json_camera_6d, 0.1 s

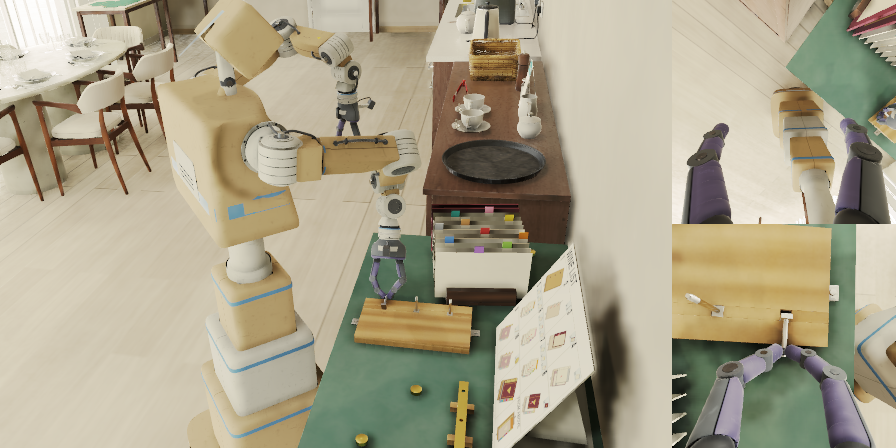R 135 186 1662, -4 100 7, -98 -6 20, 1, tips 0 -9 146, 0 8 146. L 41 -224 1857, 6 87 48, 46 41 -79, 126, tips 0 75 146, 0 -74 147. Base. Camera 1007, -6 -87 -48
{"right": {"position": [0.135, 0.186, 1.662], "rotation": [-0.206, 0.063, -0.976, -0.978, -0.055, 0.203], "gripper": 0.001, "thumb": [0.000, -0.009, 0.146], "index": [0.000, 0.008, 0.146]}, "left": {"position": [0.041, -0.224, 1.857], "rotation": [0.888, -0.265, 0.377, 0.457, 0.407, -0.791], "gripper": 0.126, "thumb": [0.000, 0.075, 0.146], "index": [0.000, -0.074, 0.147]}, "base": [0.000, 0.000, 0.000]}

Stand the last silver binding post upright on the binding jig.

{"right": {"position": [0.134, 0.182, 1.654], "rotation": [-0.200, 0.206, -0.958, -0.980, -0.059, 0.192], "gripper": 0.000, "thumb": [0.000, -0.003, 0.143], "index": [0.000, -0.001, 0.142]}, "left": {"position": [0.041, -0.224, 1.856], "rotation": [0.888, -0.265, 0.377, 0.457, 0.408, -0.790], "gripper": 0.126, "thumb": [0.000, 0.075, 0.146], "index": [0.000, -0.074, 0.147]}, "base": [0.000, 0.000, 0.000]}
